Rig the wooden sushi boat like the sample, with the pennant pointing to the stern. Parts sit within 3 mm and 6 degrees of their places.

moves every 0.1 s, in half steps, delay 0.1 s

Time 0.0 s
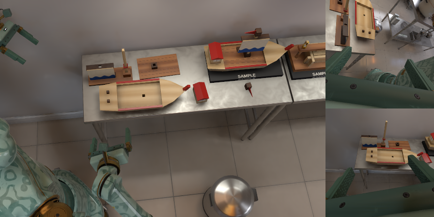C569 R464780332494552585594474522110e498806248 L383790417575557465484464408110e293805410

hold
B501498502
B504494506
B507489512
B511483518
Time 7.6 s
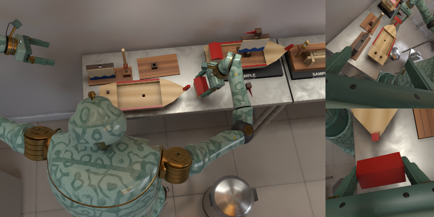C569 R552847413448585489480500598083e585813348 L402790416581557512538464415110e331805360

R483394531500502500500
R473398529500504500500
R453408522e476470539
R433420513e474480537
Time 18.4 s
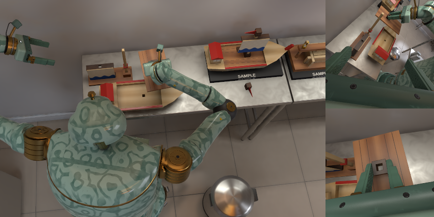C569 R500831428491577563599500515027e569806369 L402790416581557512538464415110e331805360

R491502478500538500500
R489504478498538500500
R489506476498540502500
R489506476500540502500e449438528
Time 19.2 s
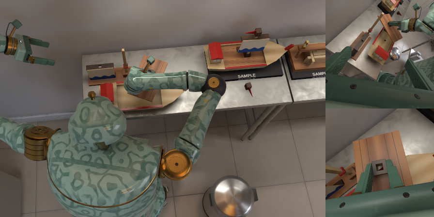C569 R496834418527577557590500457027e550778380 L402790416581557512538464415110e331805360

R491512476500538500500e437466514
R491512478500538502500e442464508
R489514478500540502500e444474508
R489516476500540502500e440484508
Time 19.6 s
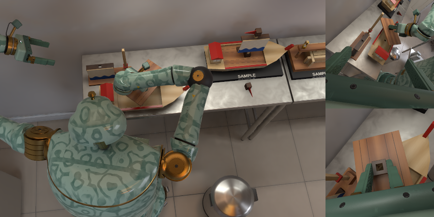C569 R494837413544577545571500430027e537771383 L402790416581557512538464415110e331805360

R491518478498538500500e450488506
R491516482500538500500
R491518478500538500500
R491520478500538500500
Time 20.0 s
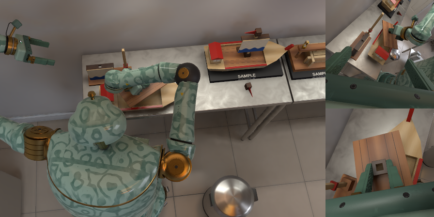C569 R492840409555577532551500414027e527772384 L402790416581557512538464415110e331805360

R493522482500538502500
R493524484500540502500
R495524484500540500500
R497524486500536500500e480516503
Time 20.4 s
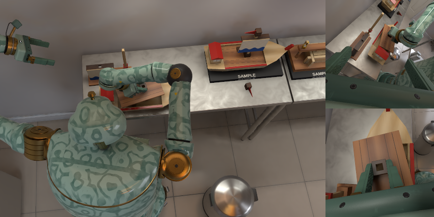C569 R490845405561578515524500403027e521778386 L402790416581557512538464415110e331805360

R498514492500522500500
hold
hold
hold
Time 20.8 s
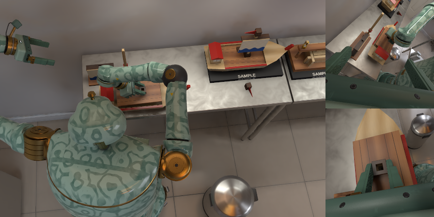C569 R490848404563577506511499401027e520779386 L402790416581557512538464415110e331805360

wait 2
R502504498500502502500
R504510498502504504500
R504518498
R500524500500502500500
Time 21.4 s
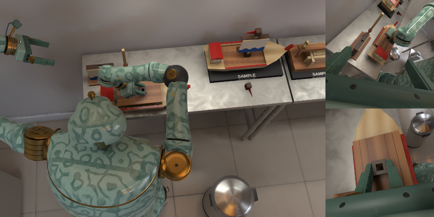C569 R490850404562578506509500400027e521781386 L402790416581557512538464415110e331805360

R498528500
R498528498
R500526498
R500524498
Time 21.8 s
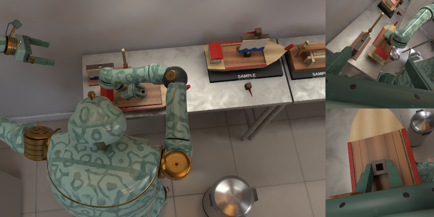C569 R490856404562578505509500400027e520785387 L402790416581557512538464415110e331805360

R500514500
hold
hold
hold
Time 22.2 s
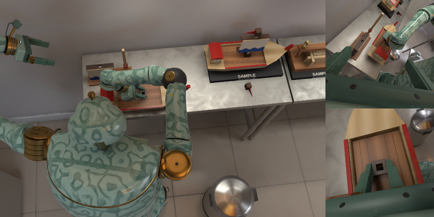C569 R490858404562578505508500400027e520786387 L402790416581557512538464415110e331805360

R500502500500500502521
hold
hold
hold
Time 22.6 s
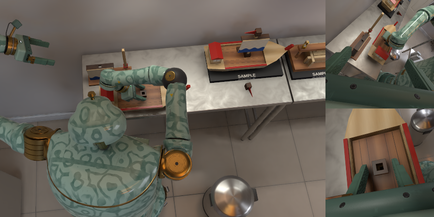C569 R490858404562578505508500400048e520787387 L402790416581557512538464415110e331805360

R510484498500494500500
R528456503500482500500
R550438506498472500507
R574434509498468502500
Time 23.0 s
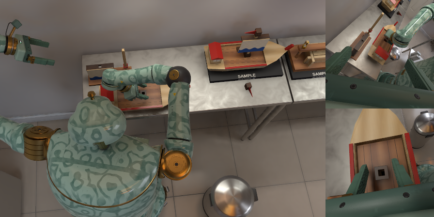C569 R495851405561579512520499402050e527779386 L402790416582557512538464415110e331805360

R588440510498466502513
R596444510498464500500
R598448508498464498508
R598452508498464500500
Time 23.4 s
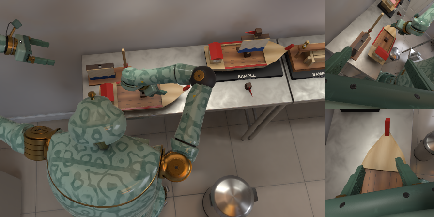C569 R515839407554580526545499411071e549767377 L402790416582557512538464415110e331805360

R598456508496466500508
R602460508496466500500
R602464508498466498500
R604468508498464498500
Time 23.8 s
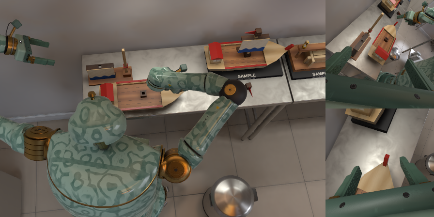C569 R536831408545581538567498426079e573762359 L402790416582556512538464415110e331805360

R596476506498468500500
R578492503498474500500
R550502502500482498500
R522502501500492498500
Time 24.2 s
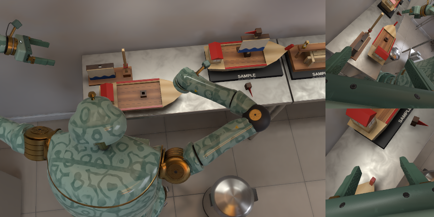C569 R552828409536581546581497441079e587767341 L402790416582557512538464415110e331805360

hold
R500498500
hold
R500494500 L500494498e498492496
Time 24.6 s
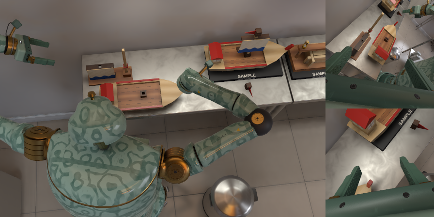C569 R553828410536581546581497442079e588768340 L402790416581557512538464415110e331805360

R498482498e506508498 L500482496e494470490
R498464498e510510496 L498464496e494452488
R500452496e508498494 L500450496e498446490
R500442498502500500500e504484494 L500442498502500500500e500444496
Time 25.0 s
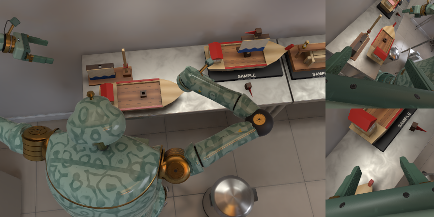C569 R553820409536581546581497442079e589768340 L402782416582557512538464415110e330797358

R500450498e502482494 L500450498e502452498
R500460500e500480496 L500460500e502458496
R500460502e498476498 L500458502e502454494
R500456500e498478498 L500456500e502450496
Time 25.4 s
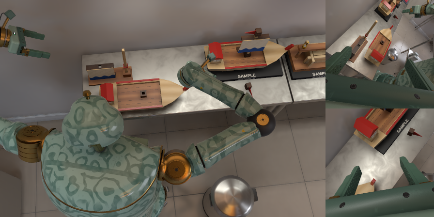C569 R553811409536581546581497442079e589763339 L402773416581557513538465415110e330786358

R500462498e498480498 L500460500e500452494
R500476500498502502500e498488500 L500474502498500500500e498458490
Re500506502 L500490502
R500500502500500500500
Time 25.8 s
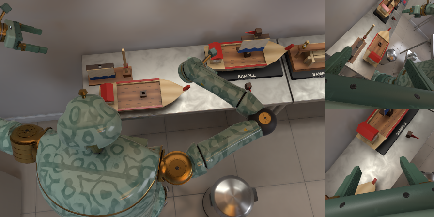C569 R553805410536582545581497441079e588761339 L402768416582557512538464415110e330778356

R502502500
L500496500
hold
L504500500502500500500
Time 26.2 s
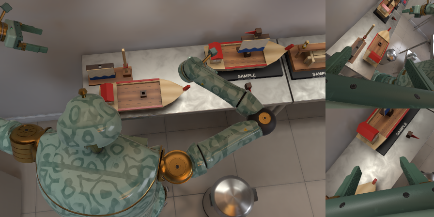C569 R553806410536581546581497441079e589762339 L402768416581557512538464415110e330778357

L520510507504504502500
L539520514508508504491
L563532521512510506500
L579540525512510506485
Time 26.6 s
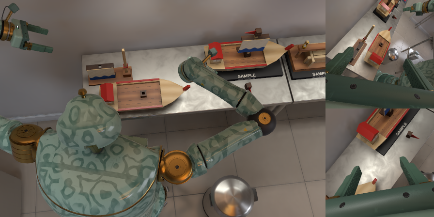C569 R553806410536581546581497441079e589762339 L412774420580559511534471411088e334782363

L587542528512510506500
L587542530512510508485
L587544530514510509500
L587546530514510507486
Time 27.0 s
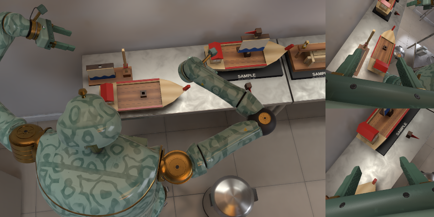C569 R553806410536581546581497441079e588762339 L428782425578562510529479406072e345787375

L587548528514510507500
L585548527512510506490
L583550527512510506500
L581554527514512507500
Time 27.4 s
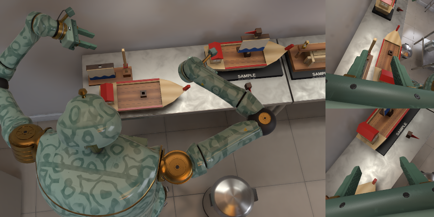C569 R553806410536581546581497441079e589762339 L447793431575565509522489403048e357791384

L579558527514512507500
L571560525512510506500
L553560518510508506500
L532550511508506504500
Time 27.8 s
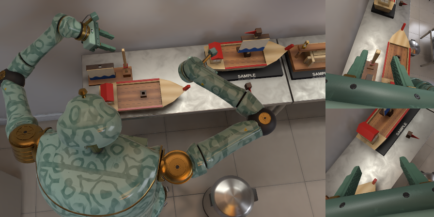C569 R553806410536581546581497441079e589762339 L462805436572568508514498401048e369794389

L514530505506502502500
hold
hold
hold
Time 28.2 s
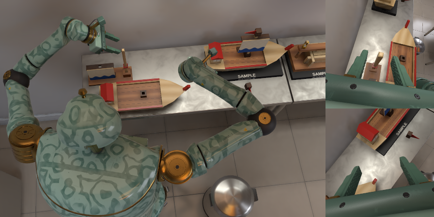C569 R553806410536581546581497441079e589762339 L464809437572569510513501401048e371796389

L510524498
L522548495500500502490
L526554497
L522548499500500500479
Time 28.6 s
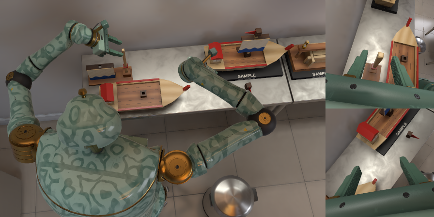C569 R553806410536581546581497441079e589762339 L467817436571570509512501401038e373800389

L518540501
L514532501500500500496
L508520500
L504508500500500500477
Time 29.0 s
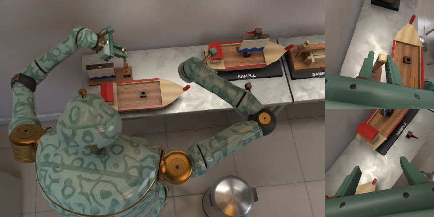C569 R553806410536581546581497441079e589762339 L471825436571570509512500401023e375803388

L500502500
L500502500
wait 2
L500490500
L500478498
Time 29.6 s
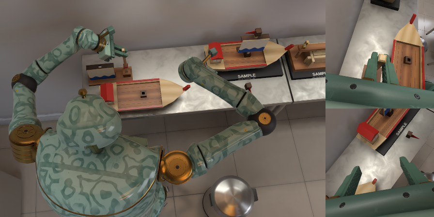C569 R553806410536581546581497441079e589762339 L471824437571570509512500401011e376803388

L500460498
L500446496
L509438484e506478512
L519436471e510480512
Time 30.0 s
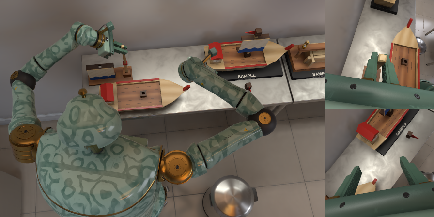C569 R553806410536581546581497441079e589762339 L471814435571570509512500401011e376798391

L532446451e514484511
L543454436
L549468426
L551480422500502500500
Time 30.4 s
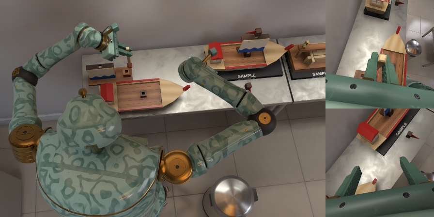C569 R553806410536581546581497441079e589762339 L480804423571570509513501401011e379796393

L551492422
L549500426
L540512440
L526518461500502498500
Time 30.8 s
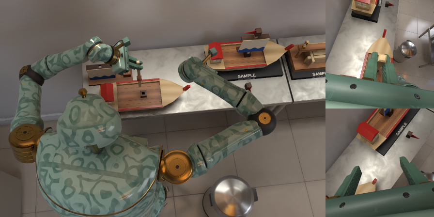C569 R553806410536581546581497441079e589762339 L490804408571570509512501401011e386797394

L513514480
L502504494
hold
hold
L500504498
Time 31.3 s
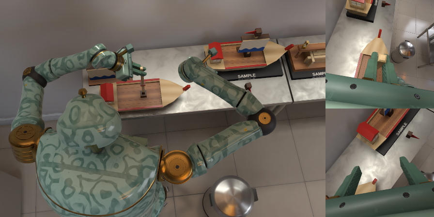C569 R553806410536581546581497441079e589762339 L492806405572569508511500401011e387799393

L500510498500500502500
L500518498
L500522498
L498524498
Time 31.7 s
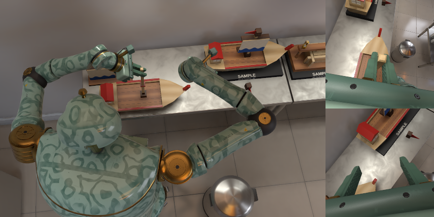C569 R553806410536581546581497441079e589762339 L492809405571570508511500401011e387800393

L498524500
L500528500
L500536500
L500540498
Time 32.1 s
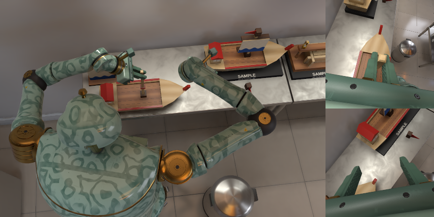C569 R553806410536581546581497441079e589762339 L492815405571570508511501401011e386804391

L500540498
L500532500
L500524500e500520488
L500512498
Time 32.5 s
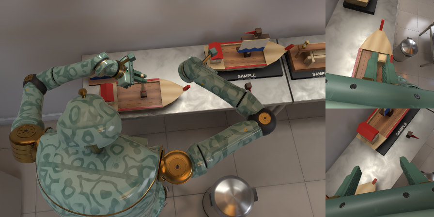C569 R553806410536581546581497441079e589762339 L492823405571570508511501401011e385808388

L500504498
hold
hold
L500502500500500500521
hold
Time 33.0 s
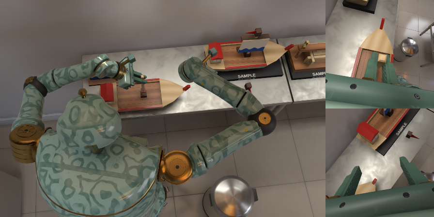C569 R553806410536581546581497441079e589762339 L492824405571570508511501401011e385809388

hold
hold
L482492497
L454484496
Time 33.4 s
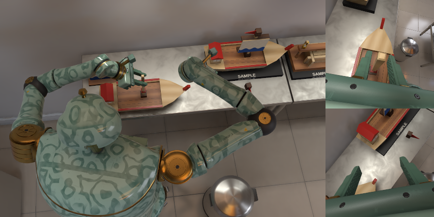C569 R553806410536581546581497441079e589762339 L491824405571570508511501401032e384809388

L426480499500500500505
L408482506
L401486514498500500509
L403492522
